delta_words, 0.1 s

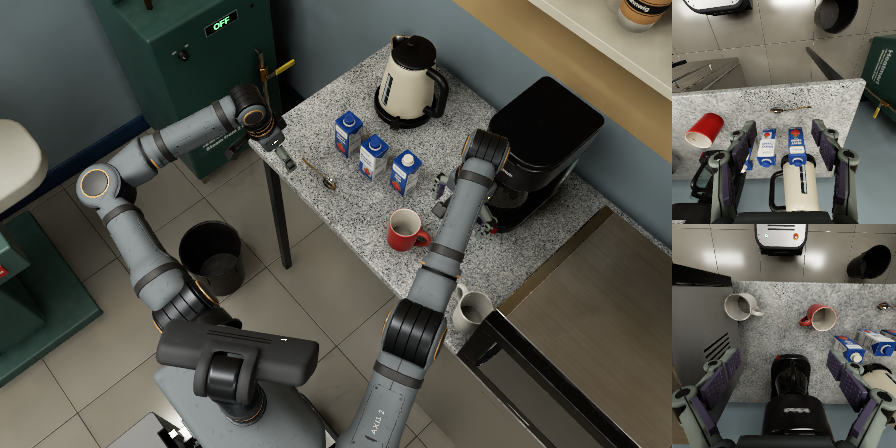R 261 1035 548, 0 100 0, -66 0 75, 106. L -117 1136 760, 22 97 13, -60 3 80, 73. Camera 2275, 1 89 45, 100 -1 0

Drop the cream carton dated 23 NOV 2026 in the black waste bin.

R right 1 tipaway 0 L right 68 down 24 away 25 tipaway 9 cw 2 tipright 13
